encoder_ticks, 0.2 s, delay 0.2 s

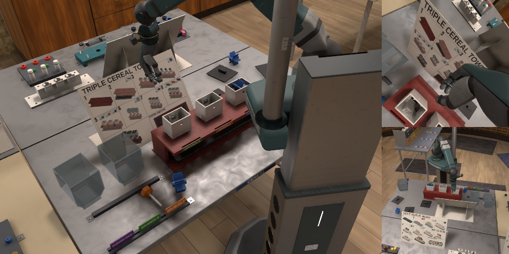R joints -61 41 83 58 25, 308 484 1077, -51 -37 -78, 63 45 -63, 16, tips 15 31 124, 21 62 126, 4 62 125. Torso joints 763. Base. Camera -799 462 1811, 75 -6 -66, -11 -99 -4
1354,2509,2995,2703,2334,16,15,31,124,21,62,126,4,62,125,763,0,0,2048

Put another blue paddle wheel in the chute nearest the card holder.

1347,2530,2965,2717,2336,16,15,31,124,21,62,125,4,62,125,763,52,6,2208
